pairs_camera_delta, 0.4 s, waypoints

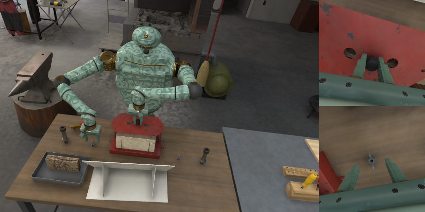R -416 214 1357, -11 77 63, -99 -12 -2, 63. L -128 98 1299, -10 78 62, -99 -10 -4, 25. Base. Camera 1108, 10 -77 -63

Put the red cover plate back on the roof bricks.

R: position x=+0 y=-1 z=+0 | L: position x=-1 y=+7 z=+3 rotation rx=+0.3 ry=+0.4 rz=-0.1 grip=-10 | base forward=+0 left=+0 turn_left=+0.0
